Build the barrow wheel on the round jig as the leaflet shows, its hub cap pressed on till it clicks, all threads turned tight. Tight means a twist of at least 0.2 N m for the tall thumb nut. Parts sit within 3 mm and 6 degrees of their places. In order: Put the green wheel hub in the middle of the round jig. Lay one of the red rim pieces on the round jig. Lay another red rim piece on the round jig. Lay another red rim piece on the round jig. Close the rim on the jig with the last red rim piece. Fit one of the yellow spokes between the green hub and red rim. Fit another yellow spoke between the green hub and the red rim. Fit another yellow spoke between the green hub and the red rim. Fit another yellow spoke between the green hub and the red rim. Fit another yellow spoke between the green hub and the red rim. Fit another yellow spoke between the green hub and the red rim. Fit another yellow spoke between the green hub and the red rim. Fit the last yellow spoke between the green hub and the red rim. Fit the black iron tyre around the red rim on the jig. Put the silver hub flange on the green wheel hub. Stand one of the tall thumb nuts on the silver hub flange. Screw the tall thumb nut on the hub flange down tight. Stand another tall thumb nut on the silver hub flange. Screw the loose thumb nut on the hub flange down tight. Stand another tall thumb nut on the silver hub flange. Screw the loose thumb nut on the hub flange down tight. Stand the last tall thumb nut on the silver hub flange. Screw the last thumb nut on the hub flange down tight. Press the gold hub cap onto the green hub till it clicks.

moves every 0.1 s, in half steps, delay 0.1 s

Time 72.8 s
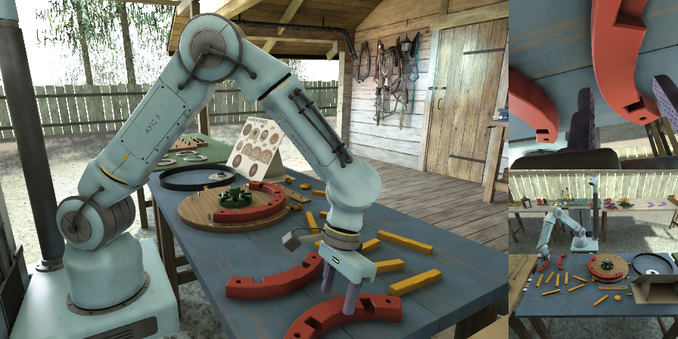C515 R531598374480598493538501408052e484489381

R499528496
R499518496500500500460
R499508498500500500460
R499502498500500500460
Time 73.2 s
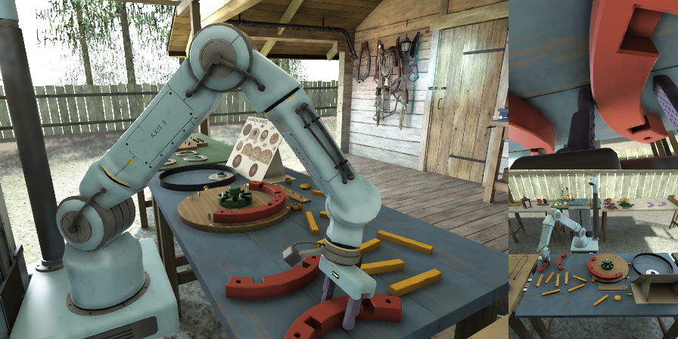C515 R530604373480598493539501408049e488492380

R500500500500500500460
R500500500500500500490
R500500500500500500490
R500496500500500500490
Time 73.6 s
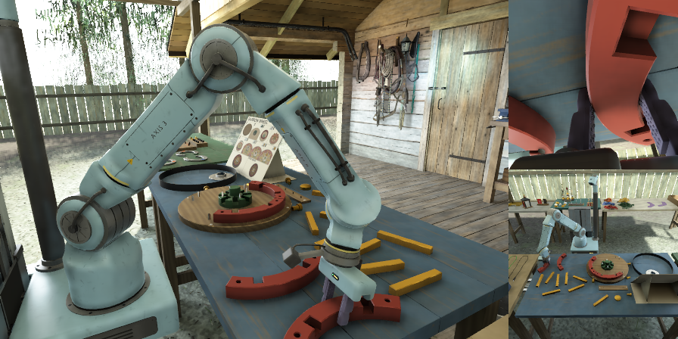C515 R530605373480598493539501408037e488492380

R500482500
R499464503500498500500
R489446515498494501500
R476438533498488501500
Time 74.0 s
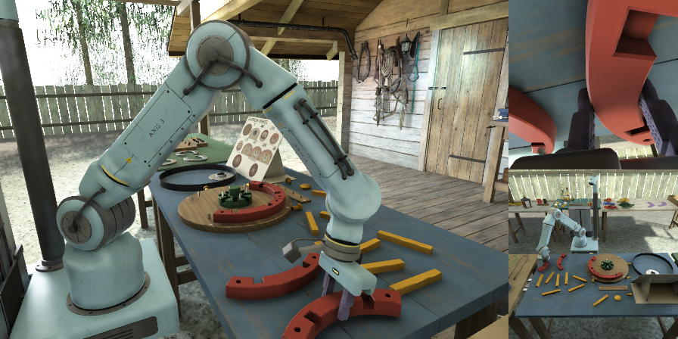C515 R530601373480598493539501408037e486490381

R456450558500476500500
R440472577500468500500
R430484590500464500500
R429488592500462500500
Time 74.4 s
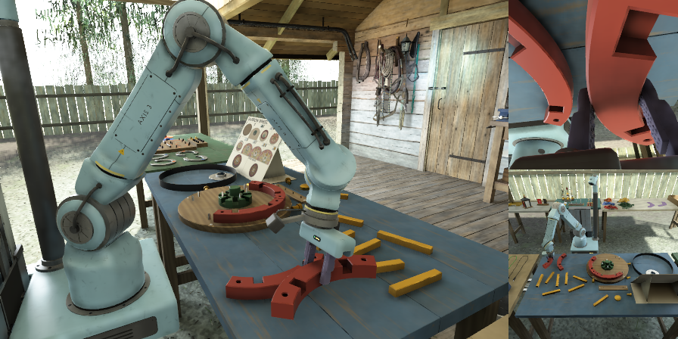C515 R521591385482598489554500416037e475480388

R428488590500464500500
R429488592501464502500
R429488592501462502500
R430490591500462500500
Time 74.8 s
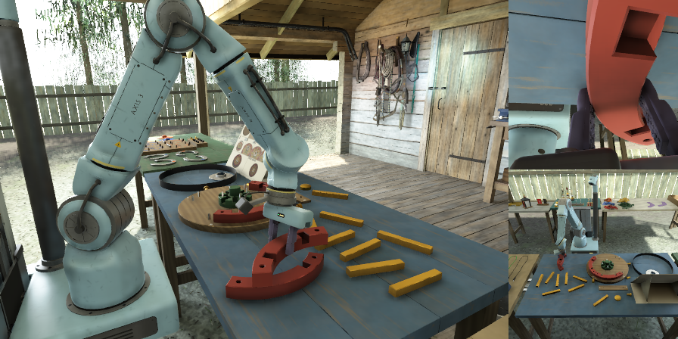C515 R503588407486598484578501437037e462472399

R429490592500464500500
R429488592500464500500
R430488591500462500500
R430488591500462500500
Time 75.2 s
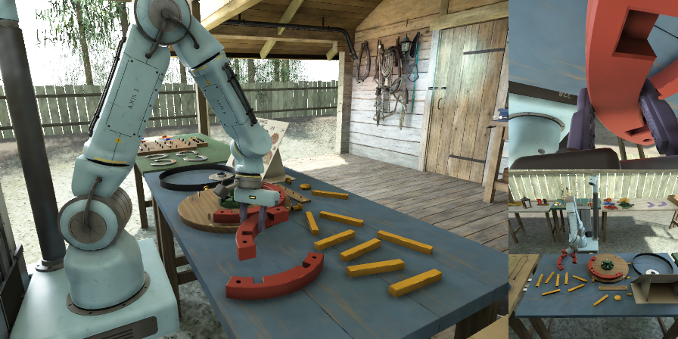C515 R489586425491598481591500459037e455470406

R429490594500464500500
R429488594500464500500
R429488594501462502500
R430490591501464502500e494506534
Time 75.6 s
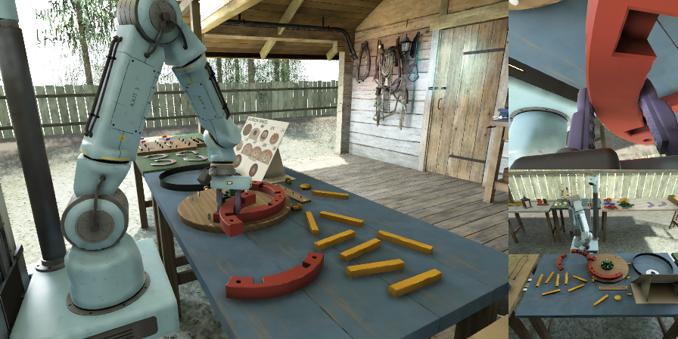C515 R473583445497598478599500487037e449469414

R431490593500464500500e498508539
R431488593502464499500
R429488594503462501500
R429490594500462500500
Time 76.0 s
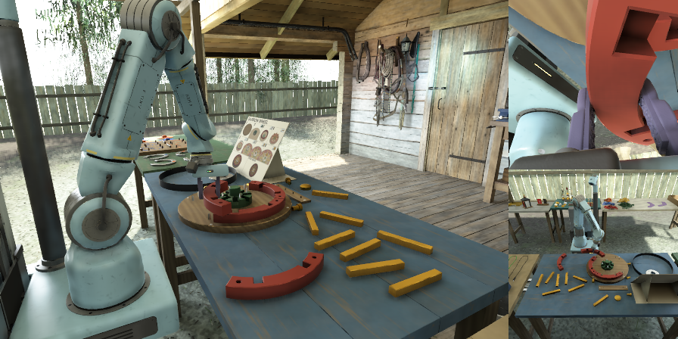C515 R455581468504598479598500519037e447471425

R436498585500466500500
R446508570500472500500
R464528546500482500500
R483544524500492500500
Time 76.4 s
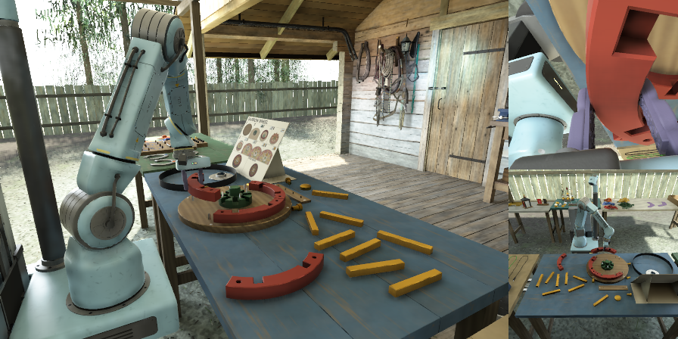C515 R443581484508598480591501540037e447475435

R495542508
R499528503
R502514499502500499500
hold
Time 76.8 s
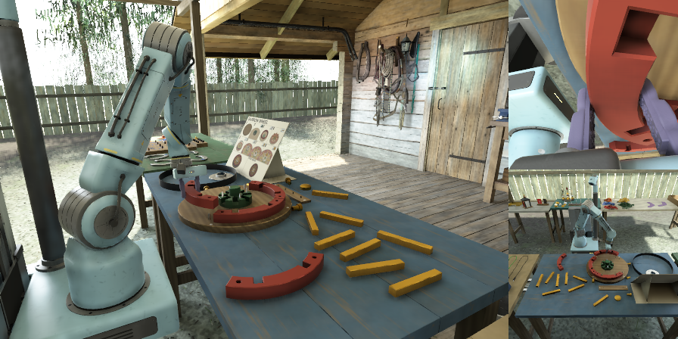C515 R440589487509598480590501544037e449479443

hold
hold
hold
R497500499
R495504498
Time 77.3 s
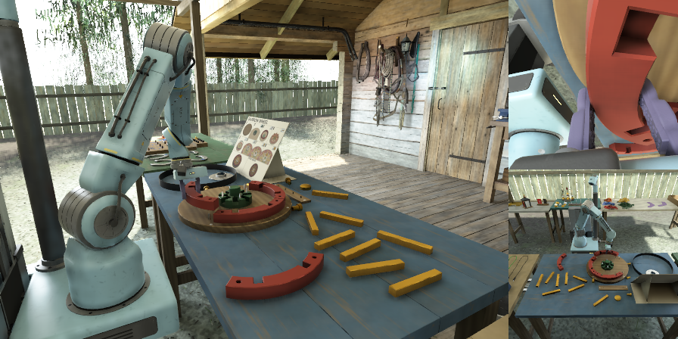C515 R440590487509598481590501544037e449479443

R493506498500502500500
R496508500
R498510501
R500510500
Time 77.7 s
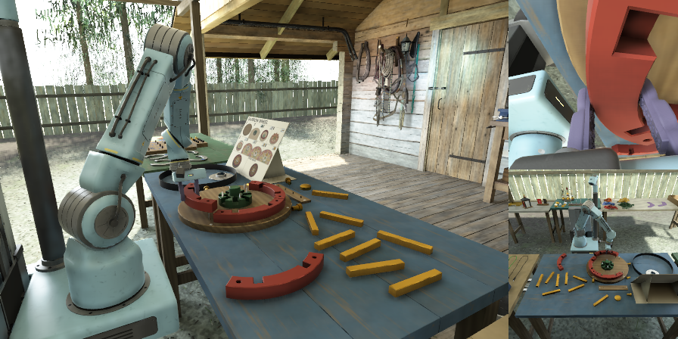C515 R439592487508598480590501543037e449480444

R500510500
R500510500
R500510500
R500510500
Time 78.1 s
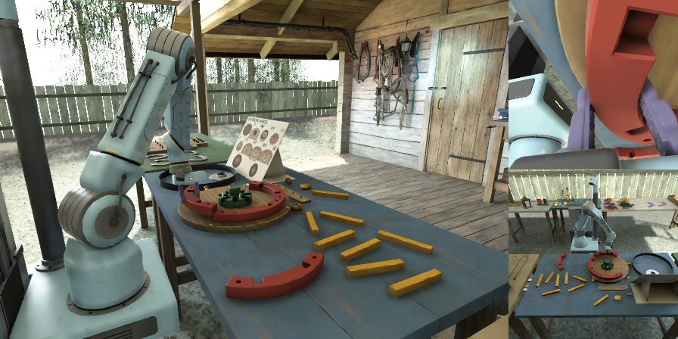C515 R439594487508598480590501543037e450481446

R500510500
R500510500
R500510500
R499510498
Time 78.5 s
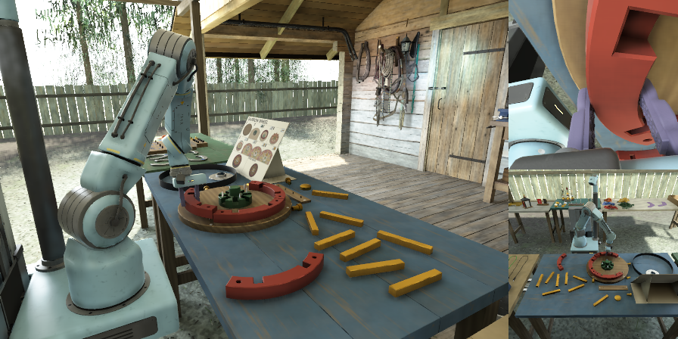C515 R439597487508598481590501543037e450483448

R499510498
R499510498
R499510498
R501508497
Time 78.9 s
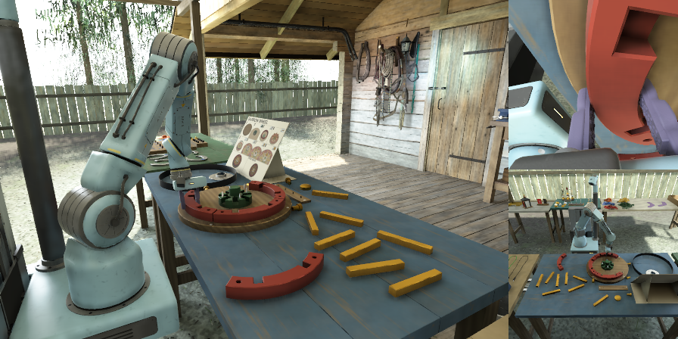C515 R439599487508598481590501543037e451484449

R501506497
hold
R500500500
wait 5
R500500500500500500510
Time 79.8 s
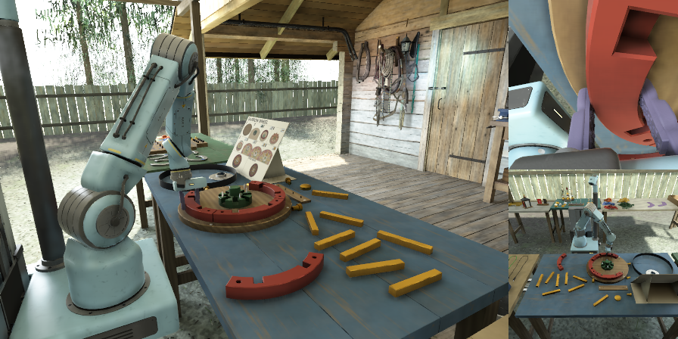C515 R439599487508598481590501543037e451484449

hold
hold
hold
hold
R499488498
